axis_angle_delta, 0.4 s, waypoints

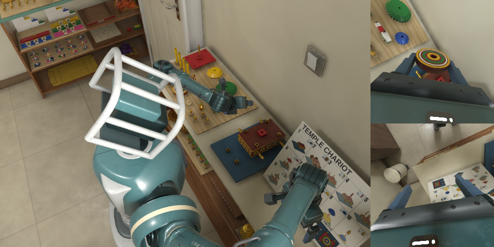R 392 -277 345, 0 0 -100, 0 100 0, 110. L 485 301 201, 61 40 -68, 75 -58 33, 78. Base. Camera 60 -592 1238, 13 64 -76, 95 -30 -9

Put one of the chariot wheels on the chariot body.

right position: 0.0 0.0 0.0; rotation: 0.96 0.26 0.06 0.1
left position: 2.1 -9.5 -1.9; rotation: -0.70 0.47 0.53 27.4; gripper: 7.0
base: 0.0 0.0 0.0
